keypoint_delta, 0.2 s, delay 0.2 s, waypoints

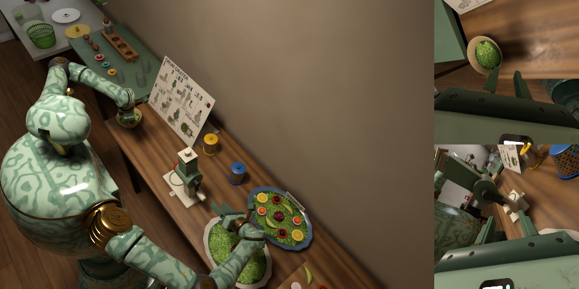R 64 1117 524, -58 33 75, 74 59 32, 50. L -363 1126 980, -8 96 27, 24 28 -93, 32. Base. Camera 1275, 4 80 60, 100 -5 0

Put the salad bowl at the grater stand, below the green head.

R501500501499501497498501499 L489516513499499508493496506 B500500500
